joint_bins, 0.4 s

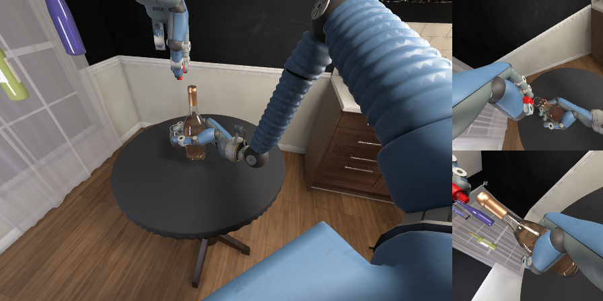R joints 116 27 8 115 -46 72 73, 730 -195 176, 43 90 -10, 90 -43 0, 19, tips 27 50 195, 37 107 197, 8 84 197, -22 96 193. L joints 128 -6 73 66 103 64 -132, 706 -231 430, 3 5 -100, -91 41 -1, 18, tips 26 -55 197, 42 -98 199, 11 -100 199, -19 -69 90. Torso joints 331. Camera 98 -49 615, 67 -38 -64, -50 -87 0

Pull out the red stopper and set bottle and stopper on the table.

116 130 124 126 127 134 122 7 128 128 128 128 128 128 128 128 128 128 127 128 122 154 112 172 108 103 151 6 128 128 128 128 128 128 128 128 128 128 128 128 127
